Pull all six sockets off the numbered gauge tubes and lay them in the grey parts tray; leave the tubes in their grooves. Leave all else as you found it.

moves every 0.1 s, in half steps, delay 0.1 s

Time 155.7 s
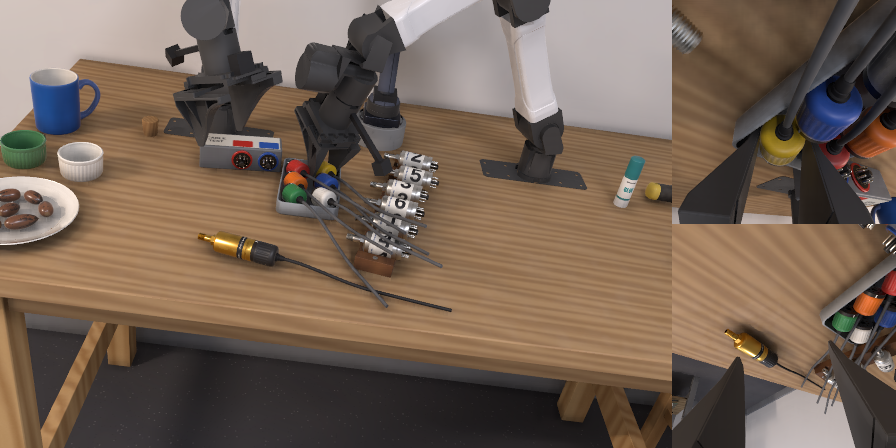C533 R475629500530593477566498575075 L516657529470592527418490444037

L500482497
L500452500
L504424502500500500500
L520406498501492499500
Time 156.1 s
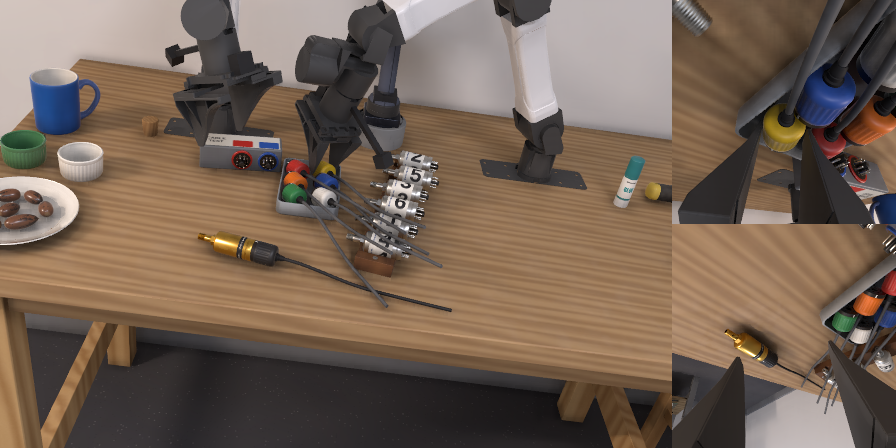C533 R475629500530593477566498575075 L516652528471592527418490444037

L541400495502480496519
L577400489505462493500
L607404481505448493522
L627426476506438492500
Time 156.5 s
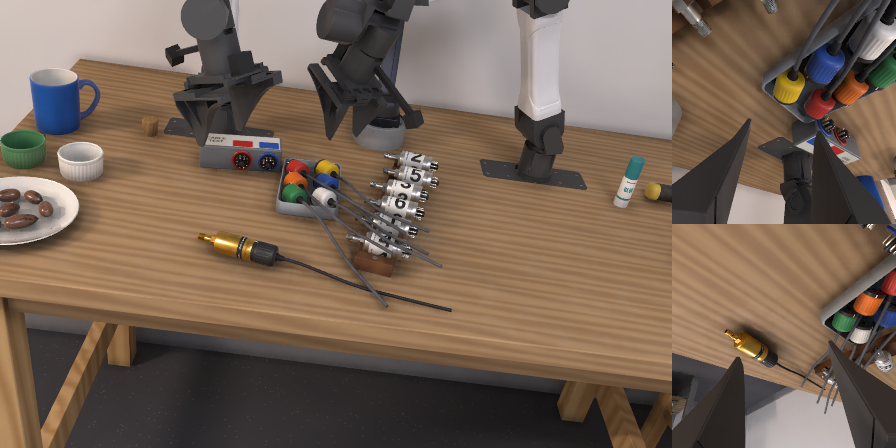C533 R475629500530593477566498575075 L526633527469592524428493431067

L636450474508434490500
L637476478510432493500
L638492482510432496500
L632502485509436498500
